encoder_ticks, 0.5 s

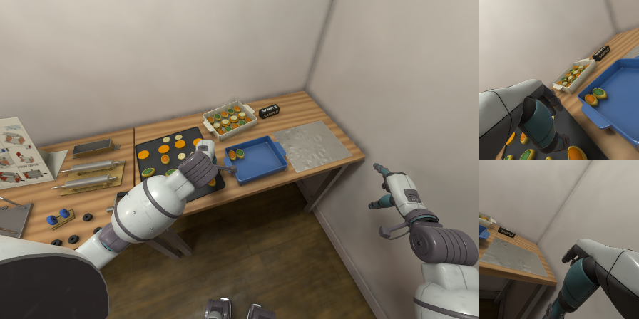R joints -15 27 19 129 26 -35 8, 516 -413 936, 56 -1 -83, 83 -2 56, 86, tips 21 -14 152, 22 130 153, 9 54 93. L joints 17 34 -31 129 -10 -87 57, 552 201 902, 21 9 -97, -93 -29 -22, 54, tips 21 -20 153, 34 -95 154, 9 -95 155. Torso joints 548. Base. Head 9 53. Camera 129 11 1518, 59 9 -80, 15 -99 0
1875,2354,2261,3511,2343,1654,2133,86,21,-14,152,22,130,153,9,54,93,2241,2432,1698,3521,1931,1058,2691,54,21,-20,153,34,-95,154,9,-95,155,548,0,0,2048,2149,2655

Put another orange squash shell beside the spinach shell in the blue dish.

1876,2353,2260,3509,2342,1653,2133,86,21,-14,152,22,130,153,9,54,93,2104,2593,1810,3571,2152,1170,2660,54,21,-20,153,34,-94,154,9,-94,155,548,0,0,2048,2149,2655
